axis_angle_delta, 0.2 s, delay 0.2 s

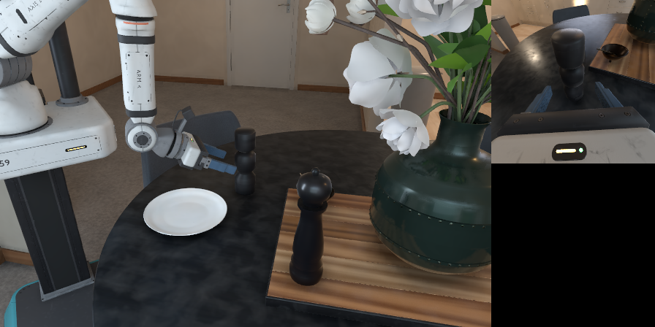R 338 439 876, 20 86 -46, 98 -22 1, 85. Camera 1078 50 1295, -76 46 -46, 52 86 0

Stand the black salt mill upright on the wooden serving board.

position: 1.1 5.6 -1.5; rotation: -0.05 0.04 1.00 0.6; gripper: 4.5
